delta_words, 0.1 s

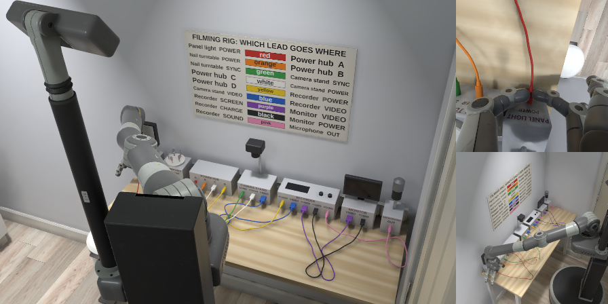R -436 1268 1616, 1 100 -3, -95 2 30, 3, tips 0 -16 160, 30 109 169, 0 10 161, -30 109 169. Base. Camera 1312, -3 59 81, 100 6 0

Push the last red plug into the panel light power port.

R up 1 away 1 tipaway 0 close 3t500504498i500499501m500494497r500498501 B500500500
